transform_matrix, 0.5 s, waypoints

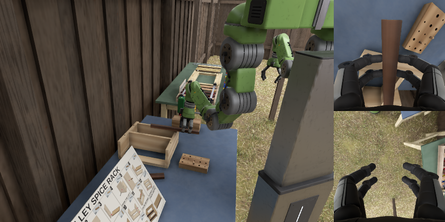R 577 -448 343, 6 -1 -100, 80 59 4, 60, tips 19 -38 146, 18 38 147, -18 38 146, -18 -38 147. L 437 226 123, -13 21 -97, -95 25 18, 25, tips 19 21 129, 18 -19 129, -18 -19 130, -18 21 130. Base. Camera -579 695 790, 85 -30 -43, -32 -95 3
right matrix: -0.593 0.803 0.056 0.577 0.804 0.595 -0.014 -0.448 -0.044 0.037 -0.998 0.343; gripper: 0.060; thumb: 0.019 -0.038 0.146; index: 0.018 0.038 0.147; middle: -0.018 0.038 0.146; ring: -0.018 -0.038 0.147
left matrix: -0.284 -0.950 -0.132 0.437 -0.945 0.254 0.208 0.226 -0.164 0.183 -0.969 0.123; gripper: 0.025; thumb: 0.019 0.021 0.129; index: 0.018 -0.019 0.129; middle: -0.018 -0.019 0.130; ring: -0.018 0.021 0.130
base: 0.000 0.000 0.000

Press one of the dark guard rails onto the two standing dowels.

right matrix: -0.593 0.803 0.056 0.577 0.804 0.595 -0.013 -0.447 -0.044 0.037 -0.998 0.344; ring: -0.018 -0.039 0.147
left matrix: -0.546 -0.835 -0.062 0.473 -0.838 0.545 0.040 0.316 0.001 0.074 -0.997 0.145; gripper: 0.010; thumb: 0.019 0.009 0.123; index: 0.018 0.001 0.118; middle: -0.017 0.003 0.118; ring: -0.017 -0.003 0.115
